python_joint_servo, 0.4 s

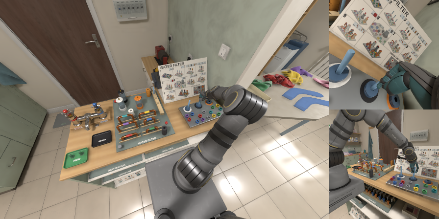R joints 69 36 30 99 18 17 -49, 469 -311 934, 4 2 -100, 97 -25 3, 0, tips 8 44 99, 17 32 101, 0 62 106. Torso joints 576. Base. Head -19 51. Camera 9 134 1542, 60 -20 -78, -32 -95 0
arm.servo_j([1.206, 0.632, 0.517, 1.728, 0.306, 0.301, -0.862])
arm.gripper.move(0.000)
arm.move_thumb(0.008, 0.044, 0.099)
arm.move_index(0.017, 0.032, 0.101)
arm.move_middle(0.000, 0.062, 0.106)
torso.move(0.576)
base.move(0.000, 0.000, 0.000)
head.move(-0.330, 0.890)

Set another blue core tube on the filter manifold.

arm.servo_j([1.170, 0.630, 0.495, 1.713, 0.301, 0.310, -0.833])
arm.move_thumb(0.008, 0.040, 0.101)
arm.move_index(0.018, 0.036, 0.100)
arm.move_middle(-0.001, 0.071, 0.106)
